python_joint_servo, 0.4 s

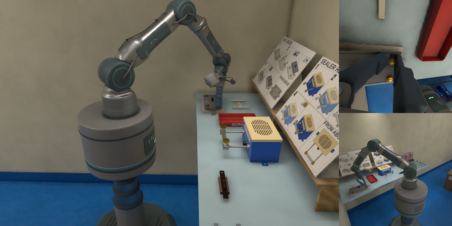R joints -49 52 88 -12 52 -123, 437 398 43, -1 -27 -96, 0 -96 27, 16. Torso joints 205. Base. Camera 527 -956 644, -24 87 -43, 97 25 -5
arm.servo_j([-0.849, 0.914, 1.535, -0.218, 0.912, -2.139])
arm.gripper.move(0.016)
torso.move(0.205)
base.move(0.000, 0.000, 0.000)

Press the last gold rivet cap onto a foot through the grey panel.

arm.servo_j([-0.850, 0.942, 1.523, -0.220, 0.898, -2.134])
arm.gripper.move(0.010)
